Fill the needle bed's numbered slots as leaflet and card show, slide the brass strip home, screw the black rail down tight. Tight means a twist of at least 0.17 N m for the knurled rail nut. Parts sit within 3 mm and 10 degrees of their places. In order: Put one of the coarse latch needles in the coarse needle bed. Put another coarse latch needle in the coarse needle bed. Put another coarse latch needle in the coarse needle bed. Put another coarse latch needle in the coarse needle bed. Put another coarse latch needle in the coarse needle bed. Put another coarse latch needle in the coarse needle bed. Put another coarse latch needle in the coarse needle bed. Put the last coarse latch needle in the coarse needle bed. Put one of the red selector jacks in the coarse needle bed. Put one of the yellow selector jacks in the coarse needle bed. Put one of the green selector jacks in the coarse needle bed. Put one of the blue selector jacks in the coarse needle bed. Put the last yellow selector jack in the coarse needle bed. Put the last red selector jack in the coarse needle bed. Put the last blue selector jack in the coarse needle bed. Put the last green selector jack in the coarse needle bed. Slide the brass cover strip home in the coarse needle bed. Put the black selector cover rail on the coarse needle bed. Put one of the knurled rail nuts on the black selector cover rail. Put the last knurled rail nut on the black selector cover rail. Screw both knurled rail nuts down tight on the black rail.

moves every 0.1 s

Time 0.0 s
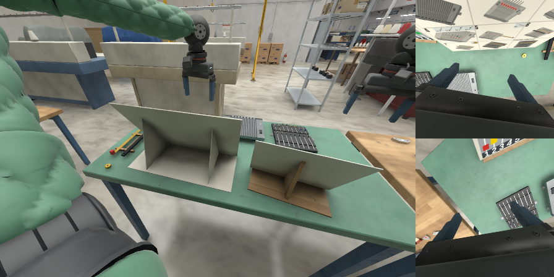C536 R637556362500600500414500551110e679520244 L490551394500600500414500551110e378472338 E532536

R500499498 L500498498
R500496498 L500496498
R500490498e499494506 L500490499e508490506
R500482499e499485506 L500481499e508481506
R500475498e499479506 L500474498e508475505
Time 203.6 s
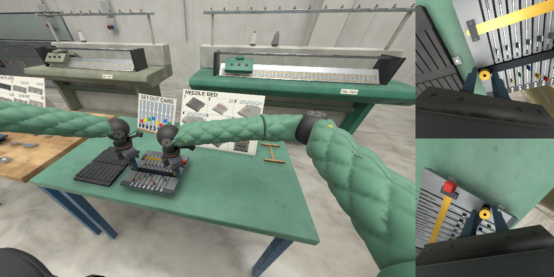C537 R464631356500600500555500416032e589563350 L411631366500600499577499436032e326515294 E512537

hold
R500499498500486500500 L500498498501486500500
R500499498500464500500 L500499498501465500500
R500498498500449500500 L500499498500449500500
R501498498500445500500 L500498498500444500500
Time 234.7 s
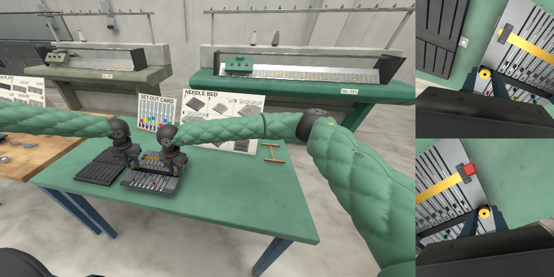C537 R464630356500600500593500463032e589561350 L410630365500600500600500501032e326515293 E512537

R503474497 L497473498
R506468495 L494467497
R510468492 L489468495e487514479
R513475489 L484475494e485524478
R515480488 L482480494e487520479
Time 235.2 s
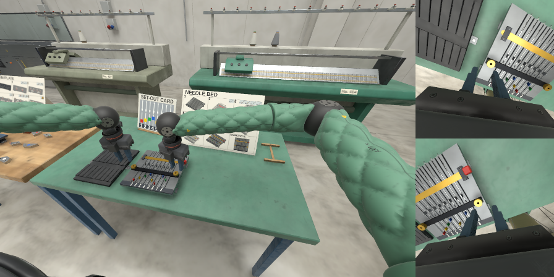C537 R468617353500600500593500463032e593554350 L405617364501600500600499501032e320521281 E512537

R516482487 L481481494e495496482
R517483487 L481482493e503473486
R518484486 L481483493e507465488
R516486488 L483486493e502483488
R512489490 L485488494e498496488
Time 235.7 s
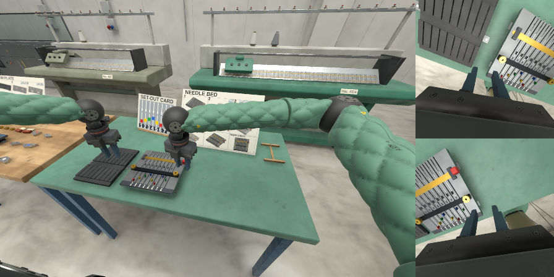C537 R476609347500600500593500463032e601549348 L395609361501600500600499501032e319511271 E512537

R506493494 L491493496
R502497497
hold
hold
hold
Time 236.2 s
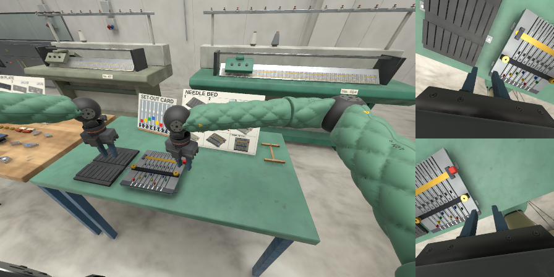C537 R477608346500600500593500463032e603548347 L394608361500600500600500501032e320510268 E512537

hold
R501498498 L501497498
R501498498
hold
hold
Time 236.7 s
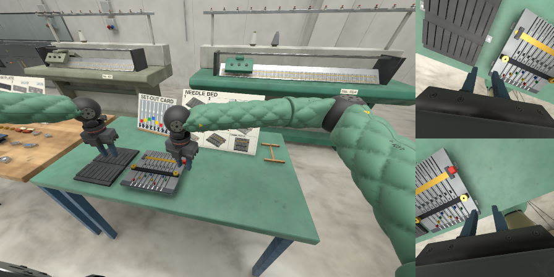C537 R477608346500600500593500463032e603548347 L394608361500600500600500501032e320509268 E512537

hold
L501498498
hold
hold
hold
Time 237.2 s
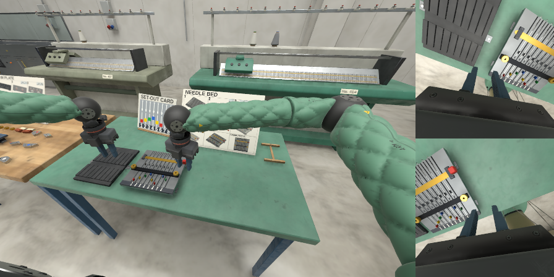C537 R477608346500600500593500463032e603548347 L394608361500600500600500501032e320509268 E512537

done
